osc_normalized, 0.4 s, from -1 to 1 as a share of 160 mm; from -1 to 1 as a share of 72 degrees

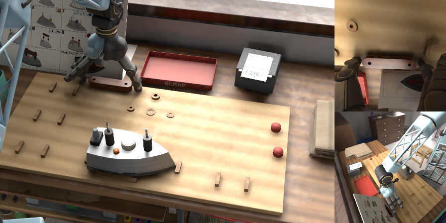R 798 -227 38, -4 4 -100, 29 96 3, 152, tips 0 -89 176, 30 123 158, 0 87 178, -30 123 159. Base. Camera -401 -324 1088, 71 -5 -71, -8 -100 -2

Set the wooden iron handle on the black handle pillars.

[0.000, 0.000, 0.000, 0.000, 0.000, 0.000, -0.89, 0.000, 0.039, -0.001, 0.000, 0.000, 0.000, 0.000, -0.032, -0.001, 0.000, 0.000, 0.000, 0.000, 0.000, 0.000]
